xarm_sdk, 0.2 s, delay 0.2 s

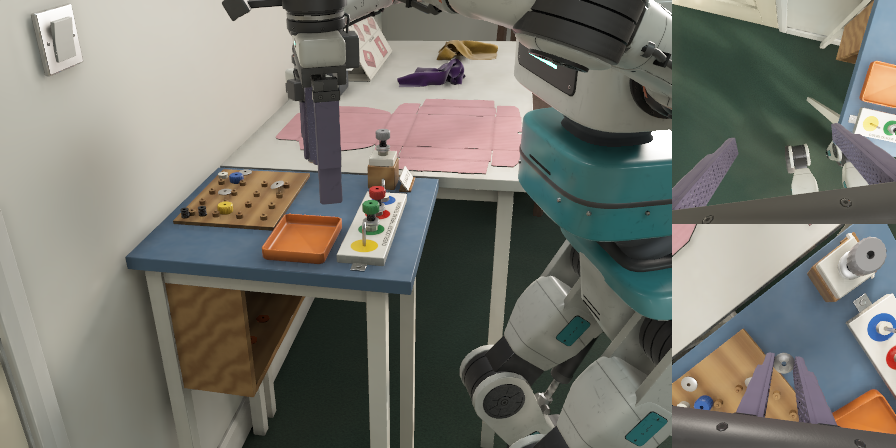R 454 -359 78, 1 0 -100, -42 91 -1, 26. L 481 166 258, 0 0 -100, 0 -100 0, 128. Base. Camera 544 917 561, -9 -89 -45, -99 12 -4
right.set_servo_cartesian([454.0, -359.0, 78.2, -179.6, 0.5, -155.3])
right.set_gripper_position(174)
left.set_servo_cartesian([480.6, 165.8, 257.7, 180.0, 0.1, 0.0])
left.set_gripper_position(850)
base.move(0.0, 0.0, 0.0)

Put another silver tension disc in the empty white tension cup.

right.set_servo_cartesian([384.0, -294.4, 88.8, -179.7, 0.1, -141.0])
right.set_gripper_position(134)
left.set_servo_cartesian([480.7, 165.8, 257.7, 180.0, 0.0, 0.0])
